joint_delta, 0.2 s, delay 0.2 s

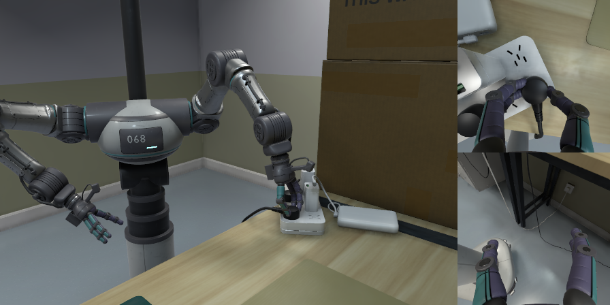R joints 121 47 24 131 -66 10 49, 287 -82 760, 28 75 -60, 96 -26 13, 83, tips 0 -50 96, 8 49 97, -8 49 97. L joints 135 5 -12 82 -4 -35 120, 436 289 829, 26 17 -95, 62 -78 3, 23, tips 0 19 95, 8 -13 96, -8 -16 96. Torso joints 175. Camera 1069 -5 1152, -93 23 -28, 25 97 -1

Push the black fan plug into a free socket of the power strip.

R501500501500500499501500 L497502501495502491498494t500501500i500500501m500500501
